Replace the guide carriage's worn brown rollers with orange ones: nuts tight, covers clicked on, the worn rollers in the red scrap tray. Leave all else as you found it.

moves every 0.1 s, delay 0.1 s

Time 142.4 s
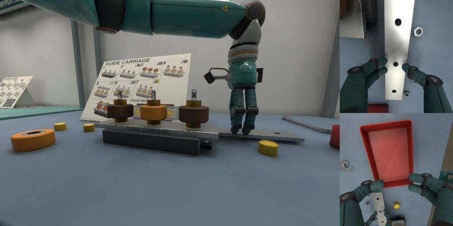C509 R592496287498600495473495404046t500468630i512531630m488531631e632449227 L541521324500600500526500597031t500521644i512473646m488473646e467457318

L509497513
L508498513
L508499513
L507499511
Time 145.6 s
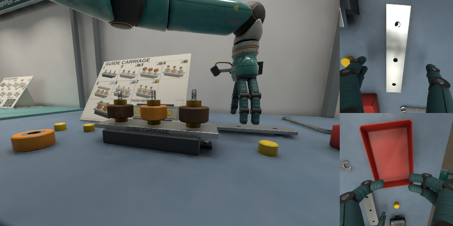C509 R592496287498600495473495404046t500468630i512531630m488531631e632449227 L549515334500600500526500597126t500575646i512427647m488427647e476456315

R487501504 L499485499t500488499i500513500m500512500
R475502507 L495473499t500489500i500512500m500512500
R464502510 L488462499499500501500t500491500i500511500m500511500
R457502512 L478459497t500493500i500512500m500511500
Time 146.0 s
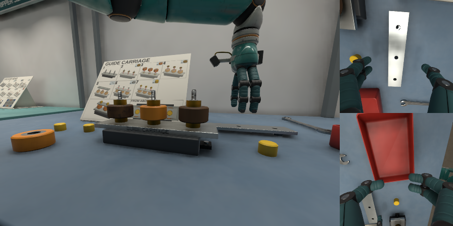C509 R584497289498600495473495404046t500468630i512531630m488531631e631449231 L547506333500600500526500597107t500564646i512439647m488439647e475453315

R454503513 L467463495499500500500t500493500i500512500m500512500
R452503514e479496540 L457473494499500500500t500494500i500511500m500511500
R451502514 L451484493t500493500i500512495m500512496
R452503513 L449492492t500493499i500512491m500512491
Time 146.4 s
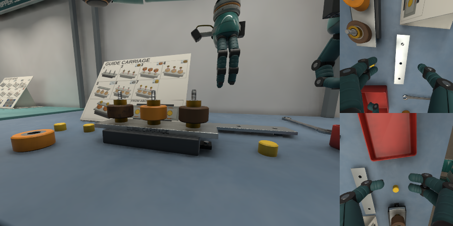C509 R564498295498600495473495404046t500468630i512531630m488531631e623448248 L532492331500600499526501597086t500556646i512452647m488452647e462444317

R452503513 L448496492498500501500t500492500i500513486m500513486
R452503514 L448497492t500491497i500510487m500510487
R452503514 L448497492t500490494i500504493m500504493e449497495
R453503513e463496530 L448498492t500490491i500502497m500502497e450497491
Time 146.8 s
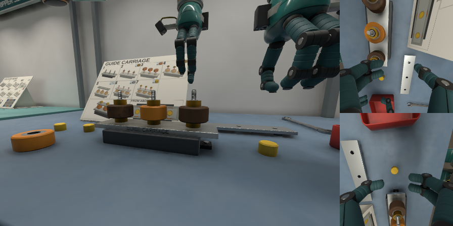C509 R545499300498600495473494404046t500468630i512531630m488531631e610448265 L512490328500600498526502597063t500548645i512467634m488467634e439443318

R453503513501500500500 L448497492499500501500t500489488m500501499e451498488
R453503513 L448500492498500501500t500491494i500501499
R455503513 L448505492t500492501i500506498m500506498
R463502511 L453513493t500502502i500500499m500500499
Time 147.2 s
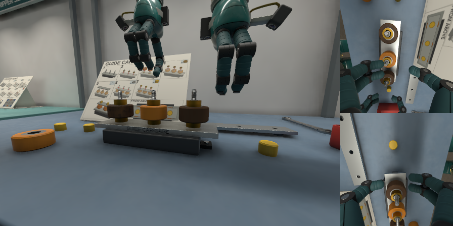C509 R522501307499600495473495404046t500468630i512531630m488531631e593446278 L486489324499600496526504597047t500533633i512469631m488469631e416442313

R473501508 L462524494499500501500t500500495i500499500m500499500
R484501504 L474529496t500498496i500502500m500502500
R494501502 L487526498t500501497i500499501m500499501
L496517500t500500499i500501500m500501500
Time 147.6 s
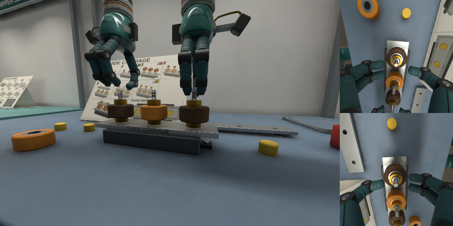C509 R512501310499600495473495404046t500468630i512531630m488531631e582447283 L472498322499600496526505597045t500532632i512470630m488470630e400447307

L500507500t500501498i500498500m500498500
L500501500
hold
hold
R501507500t500504500i500495501m500495500 L500507501t500497499i500505500m500505500
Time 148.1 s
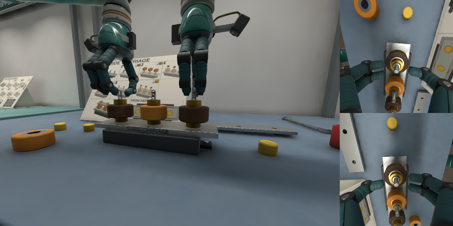C509 R512501310498600495473495404046t500468630i512531630m488531631e581447283 L471502322498600495526505596045t500532630i512470630m488470630e399449306

R501513499 L501513501
R501512499t500505500i500495500m500495500 L501513501t500495500
R500508500t500505500i500495500m500495500 L500509500t500495500i500505500m500505500
R500505500i500495500m500495500 Li500505500m500505500
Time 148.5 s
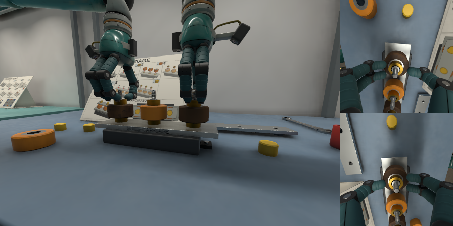C509 R512505310498600495473495404038t500471630i512527631m488527631e582449284 L471506322498600495526505596038t500529629i512474630m488474630e399450307

Rt500503500i500495500m500495500 L500501500t500497500m500505500
Rt500502500i500495500m500495500 Lt500497500i500505500m500505500
Rt500503500i500495500m500495500 Lt500497500i500505500m500505500
Rt500503500i500495500m500495500 Lt500497500m500505500
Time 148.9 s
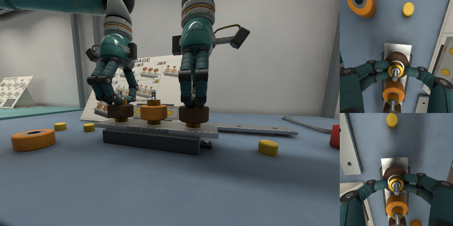C509 R512506310498600495473495404029t500475629i512521631m488521631e582449284 L471507322498600495526505596029t500525629i512479630m488479630e399451307

Rt500504500i500495500m500495500 Lt500496500i500505500m500505500
Rt500504500i500495500m500495500 Lt500496500i500505500m500499500
Rt500499500i500495500m500500499 Lt500501500i500500501m500501500
Ri500498500m500501499 Lt500498499i500502499m500503499
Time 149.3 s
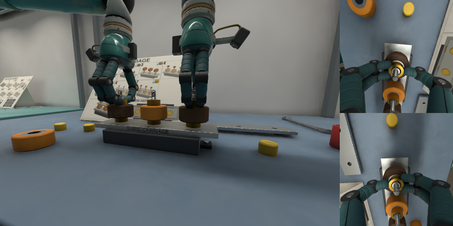C509 R512506310498600495473495404022t500478629i512516631m488517631e582449284 L471507322498600495526505596022t500522630i512483631m488482631e399451307

Rt500503498i500498498m500497498 L500501500499500500500t500495497i500504497m500506497
Rt500507498i500497498m500494498
R500499501t500507498i500497498 L500499501t500494498i500505498m500506498
R500493500t500507498i500496498m500494498 L500493501t500494498i500505498m500506498
